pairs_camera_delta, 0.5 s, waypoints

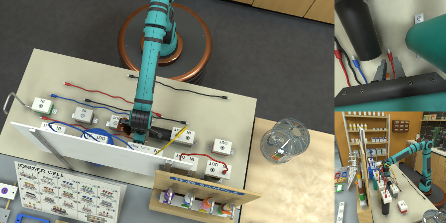R -116 121 1723, -4 41 91, -21 89 -41, 21. Base. Camera 2494, 5 -33 -94

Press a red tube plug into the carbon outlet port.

position x=-4 y=+12 z=+26 rotation rx=+1.3 ry=+0.2 rz=+0.0 | base forward=-1 left=+0 turn_left=+0.0
